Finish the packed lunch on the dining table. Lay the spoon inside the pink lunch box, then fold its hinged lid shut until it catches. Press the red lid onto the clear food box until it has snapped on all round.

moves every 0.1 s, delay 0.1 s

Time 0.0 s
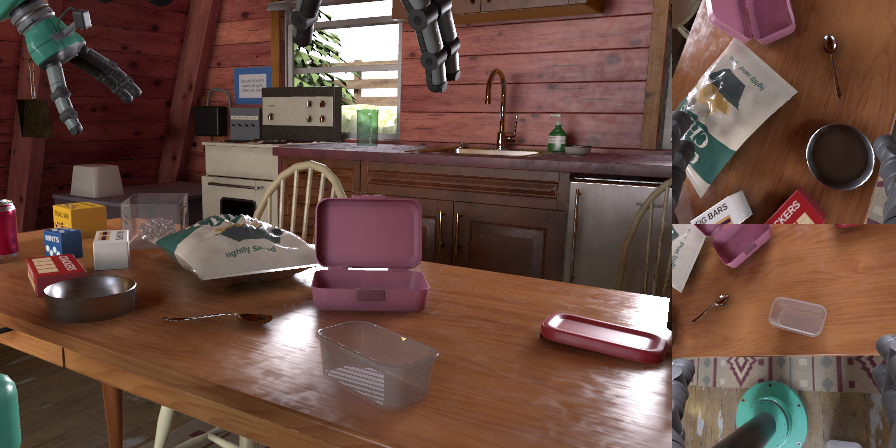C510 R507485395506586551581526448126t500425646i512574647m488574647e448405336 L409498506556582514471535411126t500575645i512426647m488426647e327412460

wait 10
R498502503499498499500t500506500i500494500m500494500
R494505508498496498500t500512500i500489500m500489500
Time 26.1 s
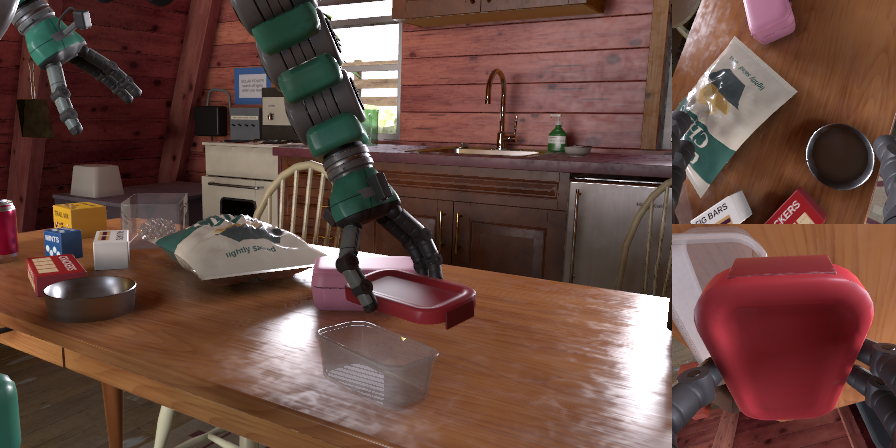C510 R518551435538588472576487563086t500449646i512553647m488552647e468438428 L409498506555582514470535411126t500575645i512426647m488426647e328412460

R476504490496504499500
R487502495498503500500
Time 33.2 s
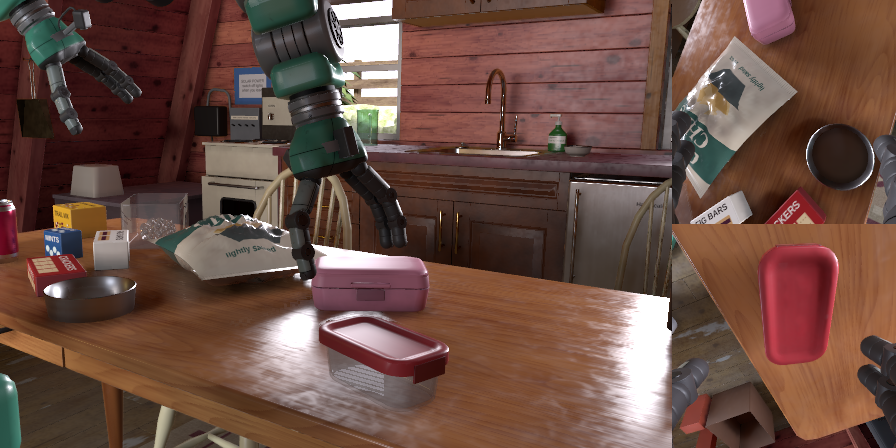C510 R505537425526596491577486562110t500436646i512562646m488563647e464423398 L409498506556582514470535411126t500575645i512426647m488426647e327412460

hold
hold
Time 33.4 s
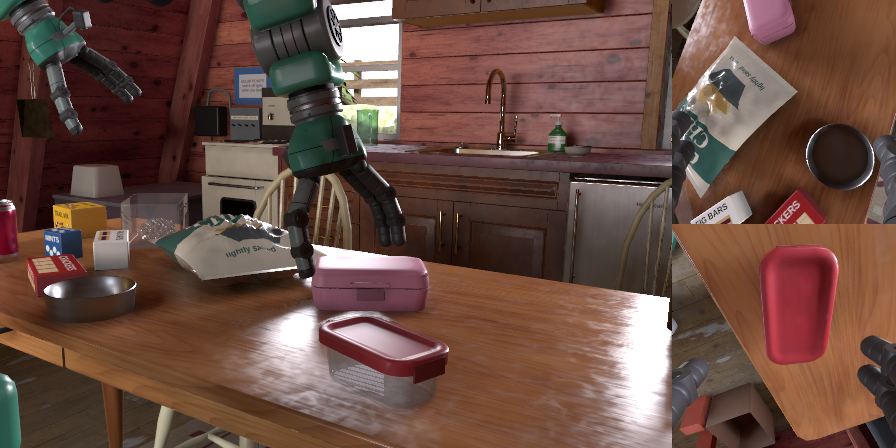C510 R505537425525596491577486562110t500436646i512562646m488563647e464422397 L409498506556582514471535411126t500575645i512426647m488426647e327412460

hold
hold
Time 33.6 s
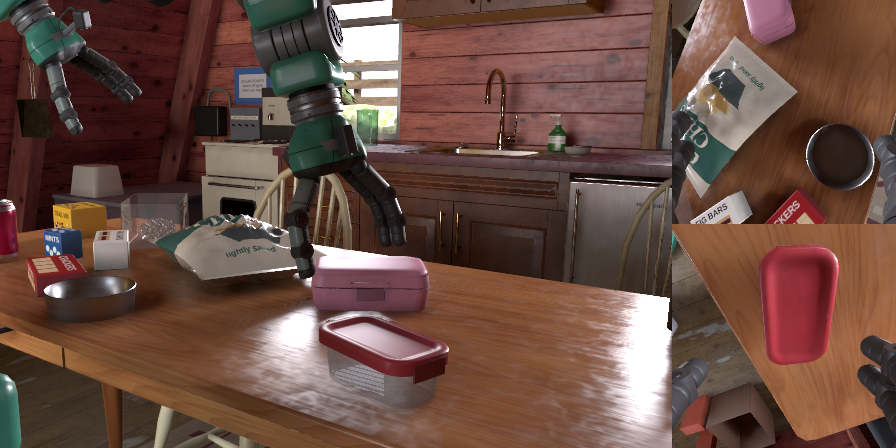C510 R505537425525596491577486562110t500436646i512562646m488563647e464422397 L409498506556582514471535411126t500575645i512426647m488426647e327412460

hold
hold
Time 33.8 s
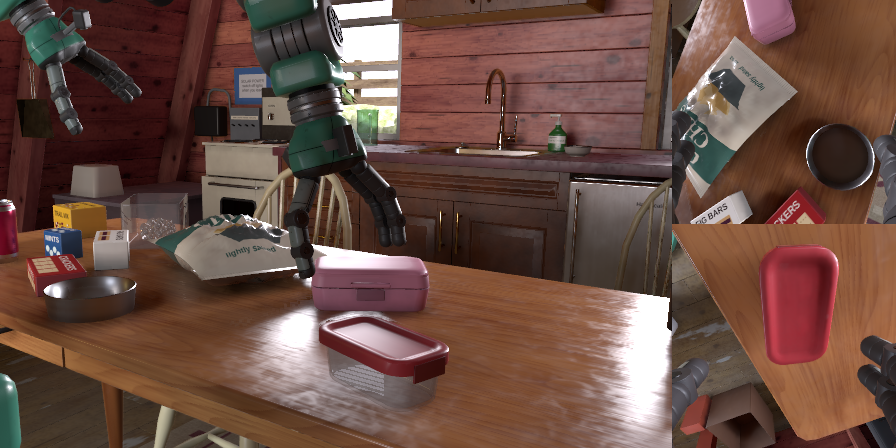C510 R505537425525596491577486562110t500436646i512562646m488563647e464422397 L409498506556582514471535411126t500575645i512426647m488426647e327412460

hold
hold
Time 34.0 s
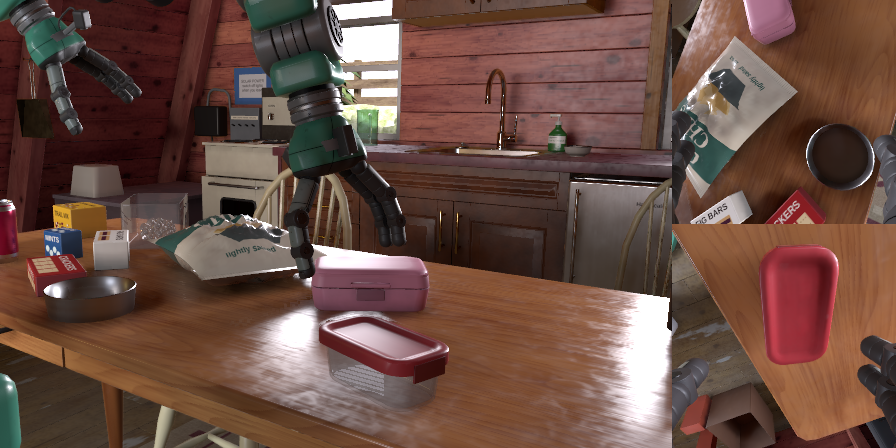C510 R505537425525596491577486562110t500436646i512562646m488563647e464422397 L409498506556582514471535411126t500575645i512426647m488426647e327412460

done
